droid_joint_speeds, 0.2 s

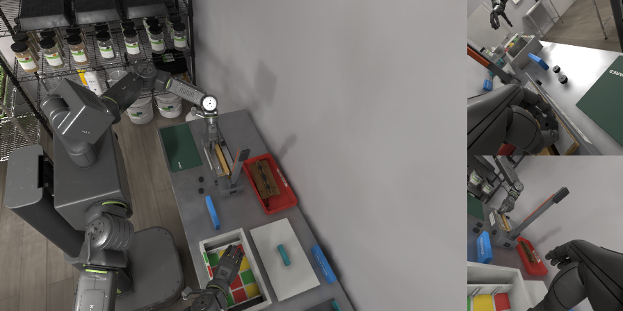R joints 119 119 -121 125 124 -47 -56, 365 -339 1042, 31 33 -89, 61 65 45, 81, tips 13 -11 103, 18 89 104, 3 89 105, -11 90 102, -24 88 86. L joints 86 54 -104 88 126 -61 -80, 489 212 934, 0 0 -100, 16 99 0, 14, tips 14 -27 104, 23 -52 105, 5 -56 104, -9 -36 47, -18 -35 43. Torso joints 759. Base. Camera 232 -575 1978, 26 54 -80, 93 -35 7

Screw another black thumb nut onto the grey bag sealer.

[0.00, -0.02, 0.03, 0.00, 0.00, -0.01, 0.04, 0.00, 0.000, 0.000, 0.000, 0.000, 0.000, 0.000, 0.000, 0.000, 0.000, 0.000, 0.000, 0.000, 0.000, 0.000, 0.000, 0.04, -0.34, -0.03, -0.44, 0.17, -0.70, -0.93, 0.99, 0.006, -0.032, -0.019, -0.002, 0.013, -0.009, -0.001, 0.014, -0.009, 0.000, 0.000, 0.000, 0.000, 0.000, 0.000, -0.012, 0.000, 0.000, 0.00]
